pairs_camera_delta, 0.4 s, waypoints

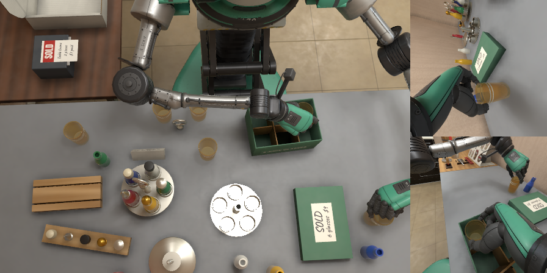R 293 -73 1161, 32 -19 93, 80 58 -16, 34, tips 14 12 124, 14 78 126, 6 45 63, -10 42 56, -22 42 51. L 494 215 1083, 2 79 62, 100 -4 3, 34, tips 15 -12 124, 15 -78 125, 6 -44 72, -10 -40 64, -21 -39 57. Base. Camera 1182, 1 -28 -96

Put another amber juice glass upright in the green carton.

R: position x=+0 y=+0 z=+0 grip=+3 thumb thumb_x=+0 thumb_y=-2 thumb_z=+0 index index_x=+0 index_y=+3 index_z=+0 middle middle_x=+0 middle_y=+0 middle_z=+0 ring ring_x=+0 ring_y=-1 ring_z=+0 little little_x=+0 little_y=+0 little_z=+0 | L: position x=+0 y=+0 z=+0 grip=-15 thumb thumb_x=+1 thumb_y=-13 thumb_z=-1 index index_x=+1 index_y=+13 index_z=-2 middle middle_x=+0 middle_y=+0 middle_z=-6 ring ring_x=+0 ring_y=+0 ring_z=-5 little little_x=+1 little_y=-1 little_z=-4 | base forward=+0 left=+0 turn_left=+0.0
